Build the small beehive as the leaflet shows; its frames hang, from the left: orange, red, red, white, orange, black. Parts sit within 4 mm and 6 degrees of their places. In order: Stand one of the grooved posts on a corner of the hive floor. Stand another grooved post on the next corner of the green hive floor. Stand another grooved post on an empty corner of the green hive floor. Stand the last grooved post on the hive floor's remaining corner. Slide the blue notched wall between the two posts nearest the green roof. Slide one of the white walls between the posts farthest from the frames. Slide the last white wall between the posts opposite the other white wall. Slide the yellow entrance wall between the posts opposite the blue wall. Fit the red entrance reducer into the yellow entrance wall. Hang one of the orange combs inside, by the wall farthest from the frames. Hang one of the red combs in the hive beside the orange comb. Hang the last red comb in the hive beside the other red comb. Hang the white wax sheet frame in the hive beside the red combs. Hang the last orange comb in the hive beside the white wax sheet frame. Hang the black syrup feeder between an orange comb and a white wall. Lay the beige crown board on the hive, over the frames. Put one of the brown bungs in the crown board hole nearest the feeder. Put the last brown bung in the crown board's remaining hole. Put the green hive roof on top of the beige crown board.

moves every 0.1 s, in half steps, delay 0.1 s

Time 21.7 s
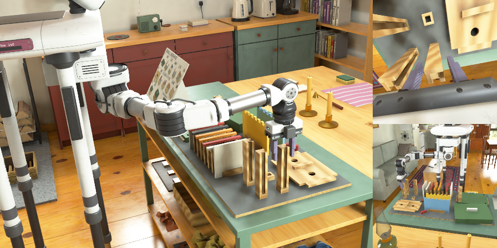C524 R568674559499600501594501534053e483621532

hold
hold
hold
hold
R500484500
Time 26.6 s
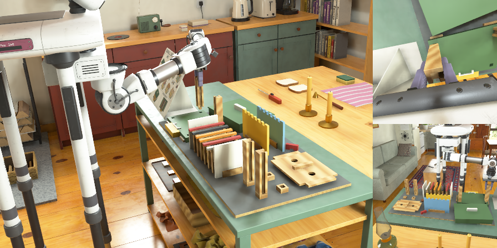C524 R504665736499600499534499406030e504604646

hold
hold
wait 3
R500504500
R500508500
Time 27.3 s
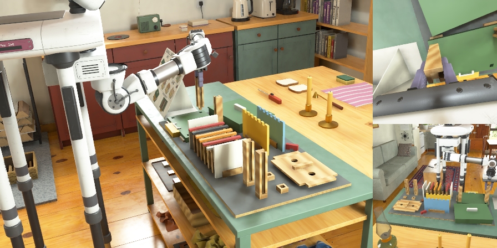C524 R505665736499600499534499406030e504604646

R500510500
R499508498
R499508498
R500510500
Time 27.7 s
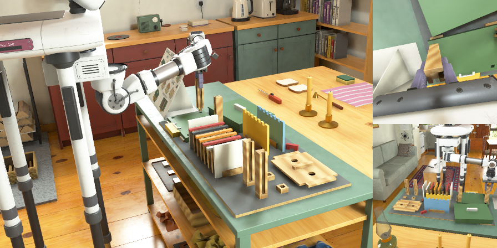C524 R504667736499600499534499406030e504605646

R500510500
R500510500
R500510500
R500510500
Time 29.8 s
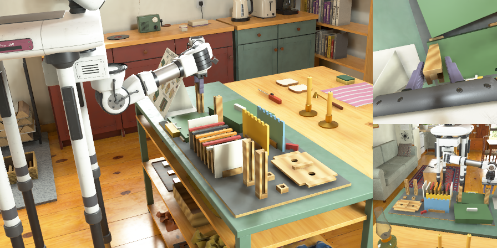C524 R504673736499600499534499406044e505608646

R501496502
R500480500
R500458500
R501428497
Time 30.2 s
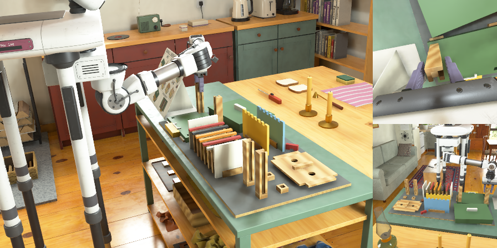C524 R504670736499600499534499406044e505607646

R501408493500500500508
R506410467
R514428438
R520450412
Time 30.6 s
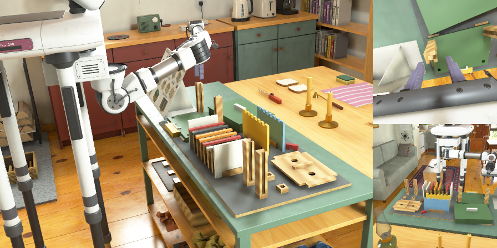C524 R505652731500600499534499406052e504599643

R523468398
R525482393
R527492390
R527498390
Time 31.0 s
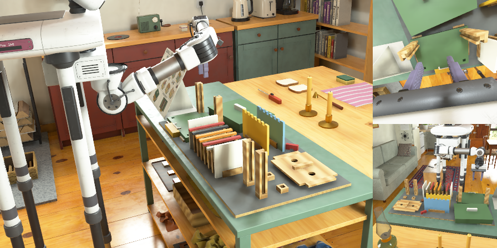C524 R510646710500600500534500406052e509592623

R527500390
R525502391e504504393
R525506391
R527510390
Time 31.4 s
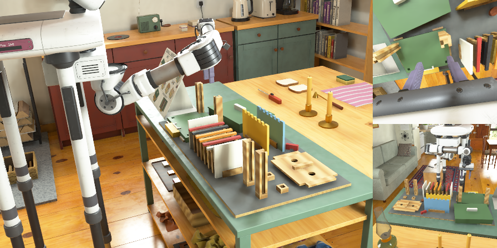C524 R516645687499600500534500406052e511591600

R527510390
R527510390
R527510390
R527512390
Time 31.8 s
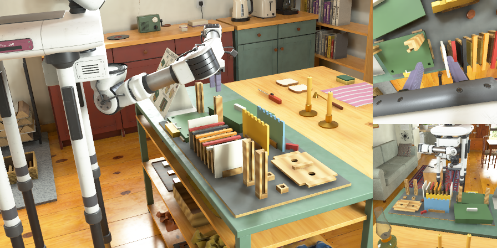C524 R521647664499600500534500406052e508593577

R525512391
R525514391
R525514391e455524417
R527512392e453528422
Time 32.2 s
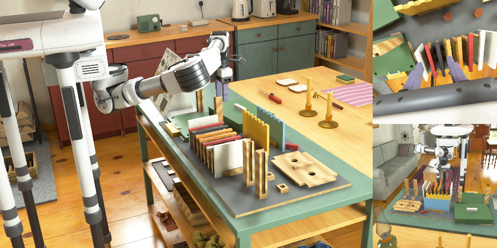C524 R526650640499600500534501406052e500596557

R527512392
R525512391
R525512391
R525514393499500498500
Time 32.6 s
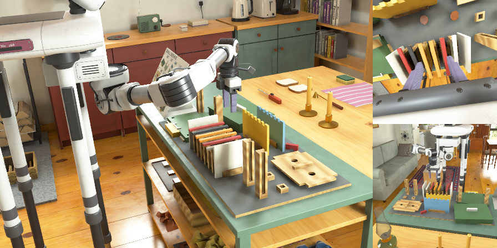C524 R531652617499600501534501406052e489602541

R527514392
R527512390
R525512391
R525512393
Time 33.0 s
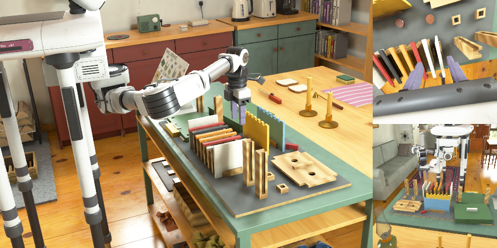C524 R537655595500600501534501406052e477606530

R523512398
R518510417
R512508443
R507504474
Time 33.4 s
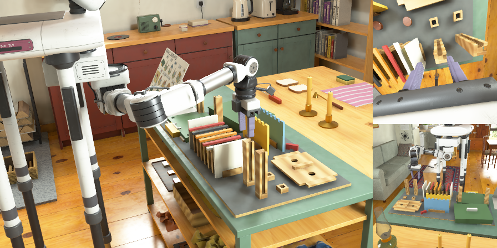C524 R541658575499600501534501406052e468609524

R503500492
hold
hold
R501518502500498500500
R501536502
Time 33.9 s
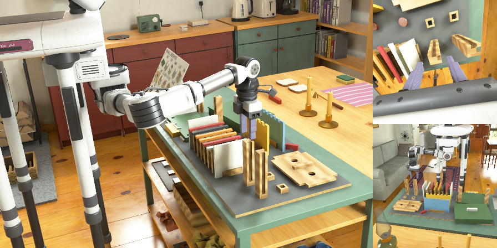C524 R542658573500600501534501406052e467610523

R500558500500498500500
R501566497
R502556499e500534496
R500536500
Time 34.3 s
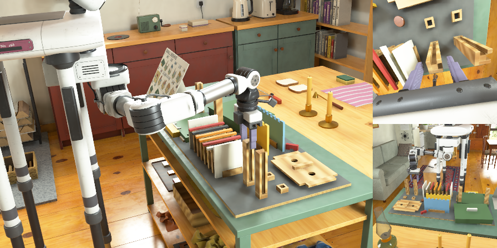C524 R542669573500600501535501406052e467615522

R498518501
hold
hold
R500500500500500500467
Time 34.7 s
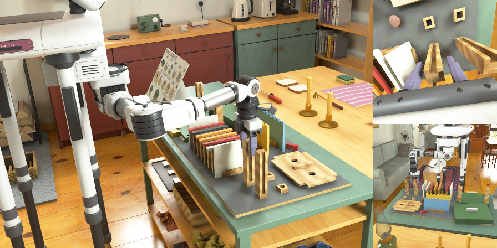C524 R542674573500600501535501406052e467618522

hold
hold
hold
hold
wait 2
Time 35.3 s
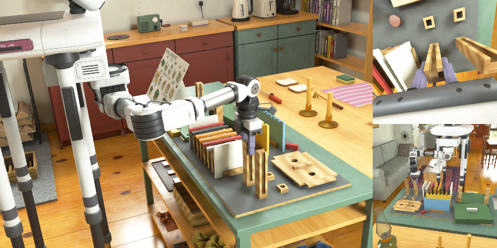C524 R542674573500600501535501406030e467618522

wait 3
R500484500
R500466500
R501442502
R500422504
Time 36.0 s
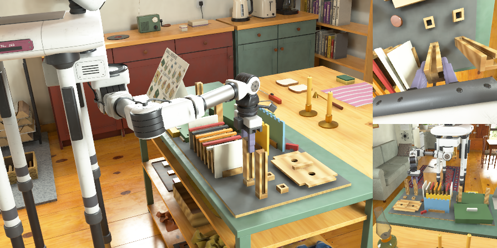C524 R542670573500600501535501406030e467616522

R495404515
R489398526
R479402543
R472414559
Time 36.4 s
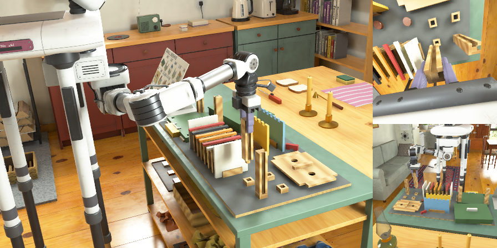C524 R541652576500600501535501406030e468607524

R464432575
R458450588
R455470596
R454484599
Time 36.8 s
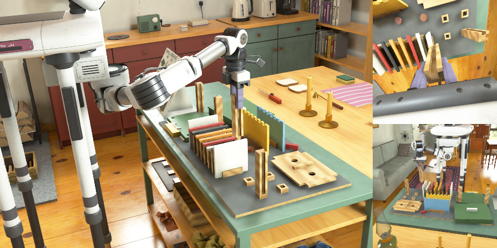C524 R534636591500600500535500406030e471597529

R454494599
R452500599e538482536
R452502599
R453502601
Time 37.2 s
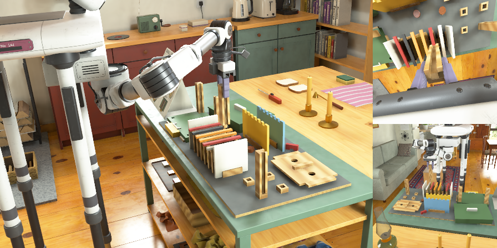C524 R524634612500600500535500406030e478591536

R452502599e552490554
R452502599501500502500e563506561
R452502599e558496569
R452502599e557498576
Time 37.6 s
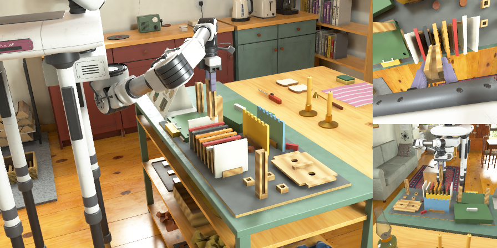C524 R514635633500600500535500406030e489589547

R452502599e560506584
R452502599e554502590
R452504599500502500500e553510597
R452506599e545508600
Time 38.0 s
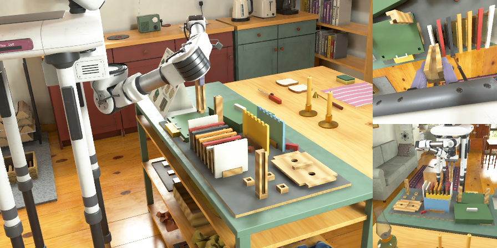C524 R504635654499600499535500406030e501588565

R453508601e532496601
R452508599e528504605
R452510599e527518610
R454514599e518514607
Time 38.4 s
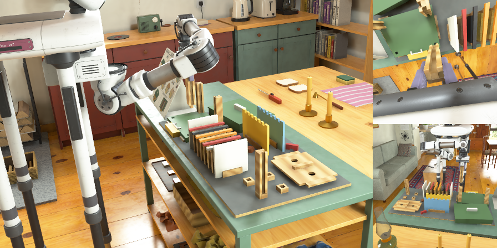C524 R493637675499600499534499406030e509589588

R454518599
R453520597503500501500
R453526597
R455532596
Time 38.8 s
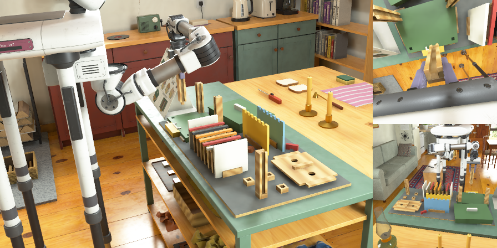C524 R484641696499600498534499406030e511591611

R457542591
R459552586
R467568574
R474578558
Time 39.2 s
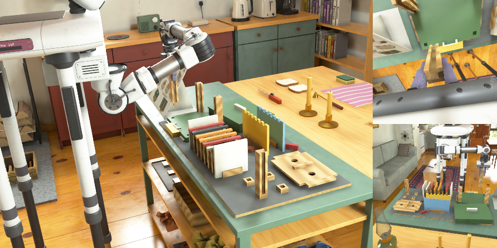C524 R474650715499600499534499406030e507593632

R486568534500502500500
R497546514
R502526504e505520502
R502512499
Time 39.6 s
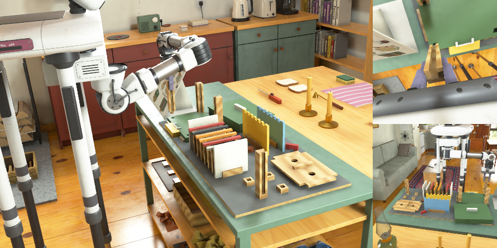C524 R470663724499600498533499406030e505600641

hold
hold
R500500500
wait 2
R499504498
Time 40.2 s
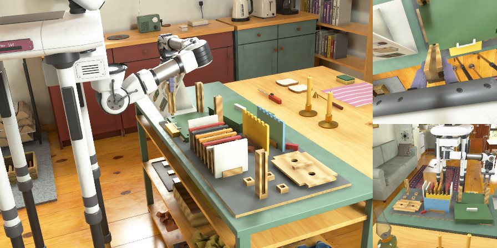C524 R470665724499600499533499406030e506601641

R501508497
R502510499
R502510499
R500512500
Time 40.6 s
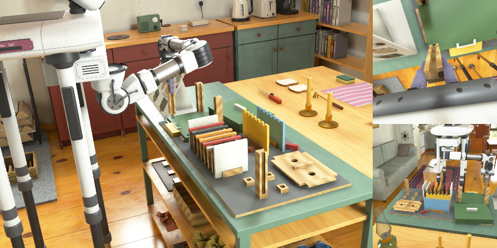C524 R471667723499600499533499406030e506602641

R500512500
R500510500
R500510500
R500512500
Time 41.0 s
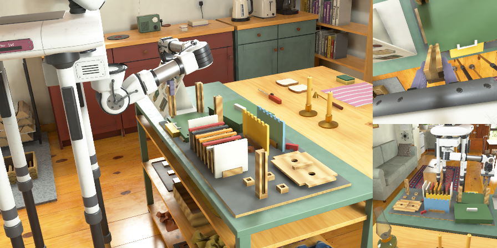C524 R471669723499600499533499406030e506603641

R500512500
R500510500
R500510500
hold
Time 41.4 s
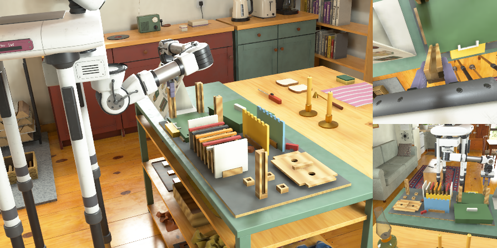C524 R471672723499600499533499406030e507604641

hold
R500504500500500500515
hold
hold
hold
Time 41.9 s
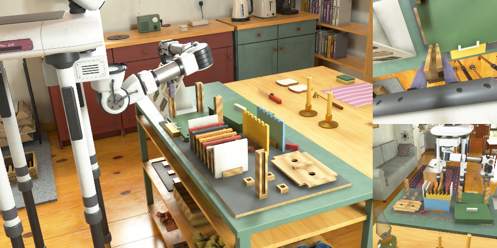C524 R471672723499600499533499406031e507604641

hold
hold
hold
hold
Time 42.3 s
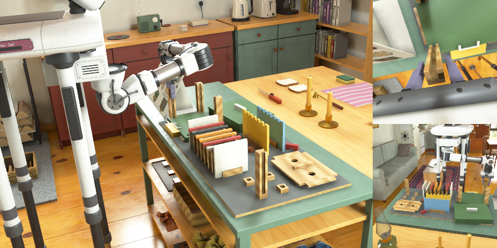C524 R471673723499600499533499406045e507605641

hold
R500480500
R500456500
R499426498
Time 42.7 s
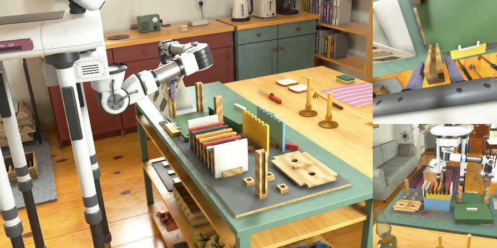C524 R471671723499600499533499406045e506604641

R501406493500500500508
R512404471
R526418446
R536442423
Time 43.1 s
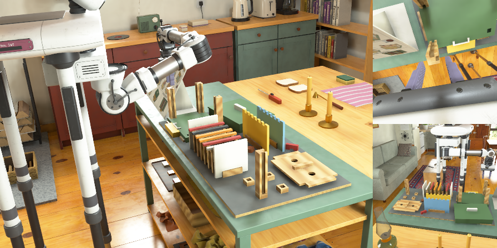C524 R472653721499600499533499406045e505595638

R543462409
R546478401e524496395
R547486399e521506392
R547494399
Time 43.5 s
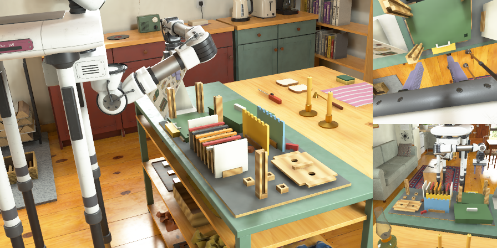C524 R480644703499600499533500406053e510591618

R547498399
R547500397
R547502397
R547506399
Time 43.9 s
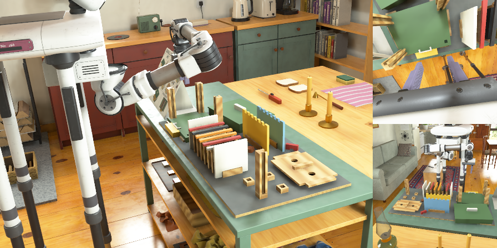C524 R490643681499600500533500406053e511593594

R547508399
R547508399e479534394
R547510399
R547512399500500500500
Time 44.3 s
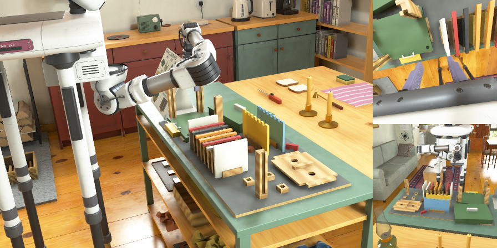C524 R500644660499600500533500406053e507598571

R547512399e448510404
R547512399e437494409
R547512399e439504419
R547512399e447528429
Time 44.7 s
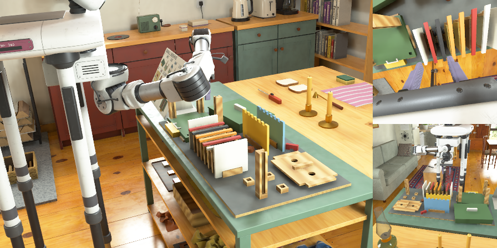C524 R510646639499600501533501406053e497601550

R548514401e441512433
R548514401e432492439
R547512399
R547512399
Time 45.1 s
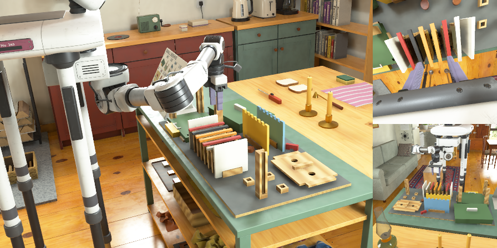C524 R520649617499600501533501406053e484604536

R547514399
R546514399499500498500
R546514399
R546514399e459490480
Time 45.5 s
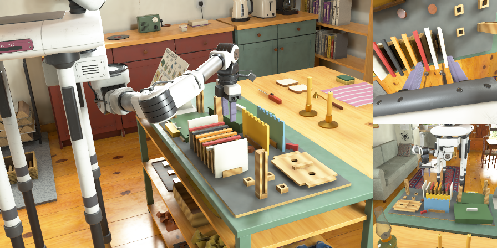C524 R529652596499600501534501406053e473608527

R547514399e464482485
R547512399
R547512399
R546514399
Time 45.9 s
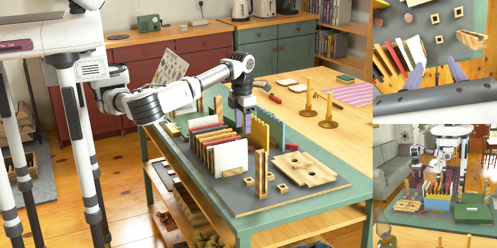C524 R539655575499600501534501406053e466608523

R543512405
R535508426
R523506450
R512504476
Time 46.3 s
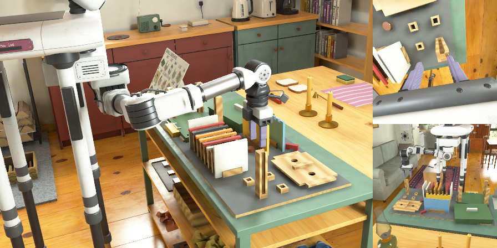C524 R548657555499600501534502406053e465610522

hold
hold
hold
R502516499499498498500
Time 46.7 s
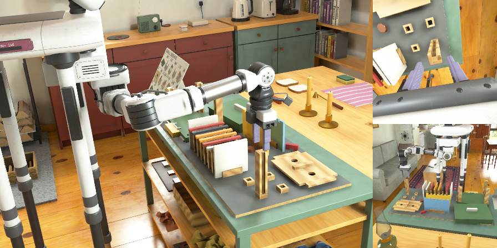C524 R549658552499600501534501406053e465611522

R502536499
R501558502500498500500
R501566502
R500556500
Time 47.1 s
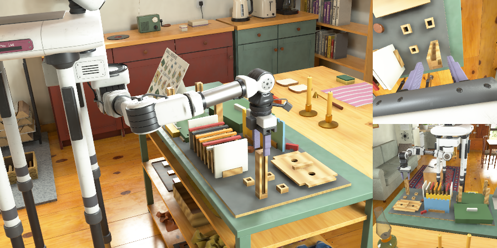C524 R550665552500600501535501406053e465614522

R499536498
R500518500
hold
hold
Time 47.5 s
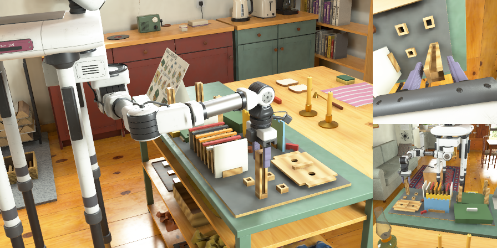C524 R550674552500600501535501406053e465618521

R500498500500500500467
hold
hold
hold
